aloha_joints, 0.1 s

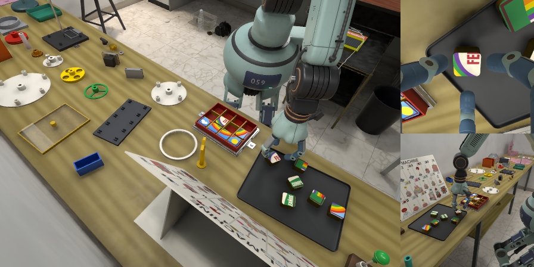R joints -1 27 111 0 32 1, 434 6 57, 0 0 -100, 100 0 0, 45, tips 0 -30 146, 27 15 146, -26 16 146. Torso joints 222. Base. Camera 850 -203 609, -63 -3 -78, -10 99 4
[-0.011, 0.470, 1.944, -0.001, 0.555, 0.012, 0.32, 0.000, -0.030, 0.146, 0.027, 0.015, 0.146, -0.026, 0.016, 0.146, 0.222, 0.000, 0.000, 0.000]

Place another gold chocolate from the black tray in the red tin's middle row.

[-0.011, 0.478, 1.943, 0.000, 0.546, 0.011, 0.32, 0.000, -0.031, 0.146, 0.027, 0.015, 0.146, -0.027, 0.016, 0.146, 0.222, 0.000, 0.000, 0.000]
